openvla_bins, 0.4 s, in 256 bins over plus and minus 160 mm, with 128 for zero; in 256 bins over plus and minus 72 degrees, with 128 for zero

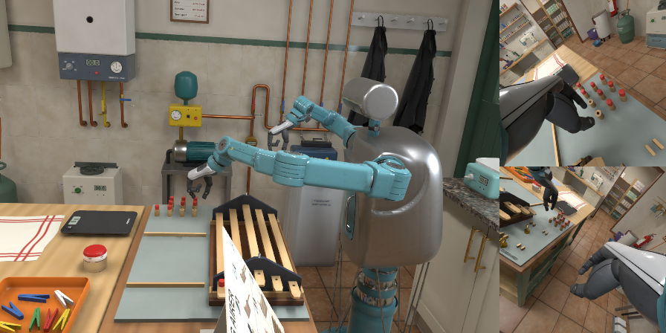R 113 -60 1720, -5 99 14, -99 -4 -9, 14, tips 15 27 125, 15 67 126, 7 43 74. L -179 101 1453, -6 88 48, 100 5 2, 12, tips 15 -28 124, 15 -66 126, 6 -43 74. Base. Camera 1516, 6 -95 -31

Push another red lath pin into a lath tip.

128 128 128 128 128 128 36 128 128 128 128 128 128 128 128 128 128 128 128 128 128 128 30 128 128 128 128 128 128 128 128 128 162 111 131
